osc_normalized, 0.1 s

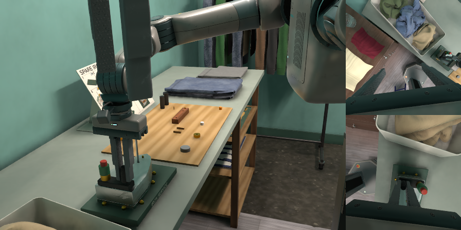R 559 111 110, 0 0 -100, 96 -26 0, 17. L 444 480 470, 0 0 -100, 50 -86 0, 128. Base. Camera 338 871 565, 11 -93 -35, -99 -10 -4

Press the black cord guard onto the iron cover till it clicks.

[0.000, -0.001, -0.027, 0.000, 0.000, 0.000, 0.89, 0.000, 0.000, 0.000, 0.000, 0.000, 0.000, -1.00, 0.000, 0.000, 0.000]
